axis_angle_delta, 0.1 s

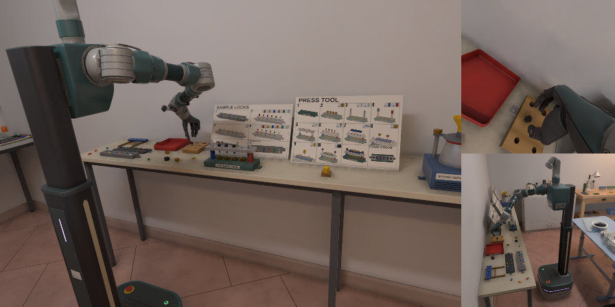R 643 -9 80, 0 0 -100, 100 -1 0, 36, tips 15 21 124, 23 72 125, 6 72 125, -10 40 66, -22 39 59. Base. Camera -623 -864 457, 85 42 -31, 42 -91 -8

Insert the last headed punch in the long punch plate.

position: 0.0 -0.1 -0.7; rotation: 0.16 -0.99 0.01 0.2; gripper: 3.6; thumb: 0.0 0.0 0.0; index: 0.0 0.0 0.0; middle: 0.0 0.0 0.0; ring: 0.0 0.0 0.0; little: 0.0 0.0 0.0
base: 0.0 0.0 0.0
